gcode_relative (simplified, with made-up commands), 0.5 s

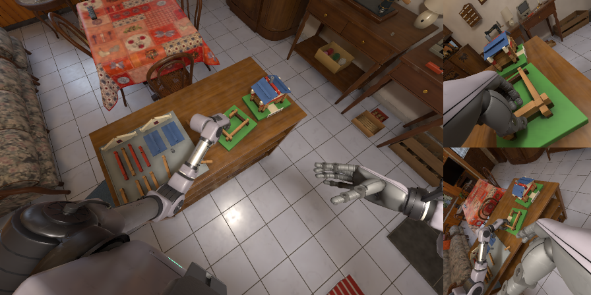R 399 -174 428, -50 80 -33, 77 24 -59, 96, tips 15 -12 123, 26 105 124, 5 106 125, -16 106 122, -40 102 103. L 560 217 72, 6 -4 -100, -96 26 -7, 22, tips 15 -28 124, 22 -65 126, 5 -64 125, -11 -40 63, -27 -37 57. Base. Head 30 69. Camera 209 28 837, 31 18 -93, 50 -87 0

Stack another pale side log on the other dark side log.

T2 G91 G1 X-78.1 Y41.8 Z27.6 A0.1 B-0.2 C-4.6 S24.1
T2 M100 (ring) 0.2 0.0 0.9
